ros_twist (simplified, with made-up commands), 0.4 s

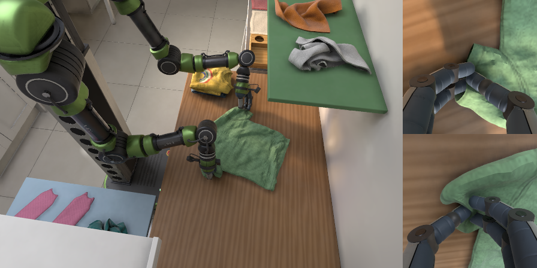R 467 -187 826, 14 10 -99, -2 99 10, 0, tips 0 -7 146, 12 7 146, -12 6 148. L 595 165 827, 31 -22 -93, -44 -89 7, 0, tips 0 4 142, 12 -3 145, -12 -7 145. Base. Camera 478 -573 1766, -7 51 -86, 99 14 0

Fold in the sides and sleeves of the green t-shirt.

right_twist: {linear: {x: 0.000, y: 0.000, z: 0.002}, angular: {x: 0.17, y: 0.00, z: 0.00}}
right_gripper: {position: 0.000}
right_thumb: {thumb_x: 0.000, thumb_y: 0.000, thumb_z: 0.000}
right_index: {index_x: 0.000, index_y: 0.000, index_z: 0.000}
right_middle: {middle_x: 0.000, middle_y: 0.000, middle_z: 0.000}
left_twist: {linear: {x: -0.007, y: -0.020, z: 0.049}, angular: {x: 0.04, y: -0.06, z: 0.07}}
left_gripper: {position: 0.000}
left_thumb: {thumb_x: 0.000, thumb_y: 0.000, thumb_z: 0.000}
left_index: {index_x: 0.000, index_y: 0.000, index_z: 0.000}
left_middle: {middle_x: 0.000, middle_y: 0.000, middle_z: 0.000}
cmd_vel: {linear: {x: 0.000, y: 0.000}, angular: {z: 0.000}}
